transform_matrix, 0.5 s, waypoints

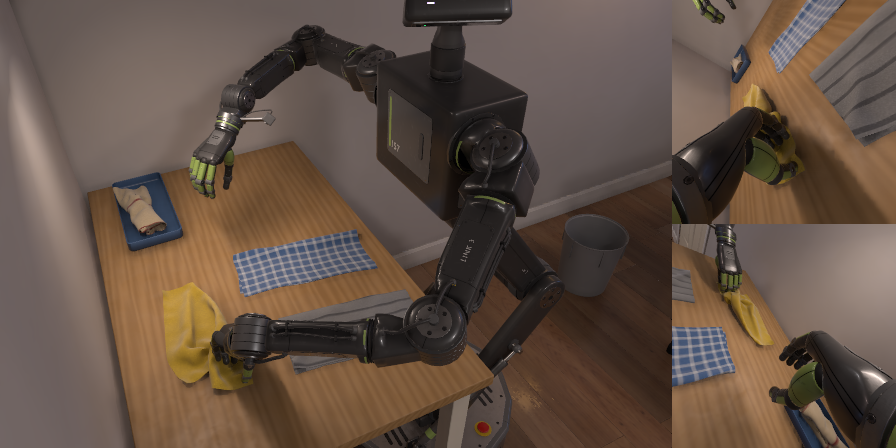R 442 -294 946, 17 12 -98, 77 60 21, 44, tips 15 18 124, 21 77 126, 4 77 126, -12 76 122, -28 78 109. L 533 117 796, 17 -4 -98, 8 100 -2, 35, tips 14 -20 124, 21 -71 125, 4 -69 125, -12 -68 121, -28 -68 109. Base. Camera 633 844 1672, -32 -73 -60, -91 42 -4
right matrix: -0.609 0.775 0.171 0.442 0.793 0.597 0.120 -0.294 -0.009 0.208 -0.978 0.946; gripper: 0.044; thumb: 0.015 0.018 0.124; index: 0.021 0.077 0.126; middle: 0.004 0.077 0.126; ring: -0.012 0.076 0.122; little: -0.028 0.078 0.109
left matrix: -0.982 0.076 0.174 0.533 0.071 0.997 -0.035 0.117 -0.176 -0.022 -0.984 0.796; gripper: 0.035; thumb: 0.014 -0.020 0.124; index: 0.021 -0.071 0.125; middle: 0.004 -0.069 0.125; ring: -0.012 -0.068 0.121; little: -0.028 -0.068 0.109
base: 0.000 0.000 0.000

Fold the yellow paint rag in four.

right matrix: -0.609 0.775 0.170 0.442 0.793 0.597 0.120 -0.294 -0.009 0.208 -0.978 0.946; little: -0.028 0.079 0.109
left matrix: -0.982 0.077 0.172 0.532 0.072 0.997 -0.032 0.113 -0.174 -0.019 -0.985 0.791; gripper: 0.027; thumb: 0.015 -0.022 0.124; index: 0.021 -0.065 0.125; middle: 0.004 -0.061 0.125; ring: -0.012 -0.058 0.121; little: -0.028 -0.059 0.109
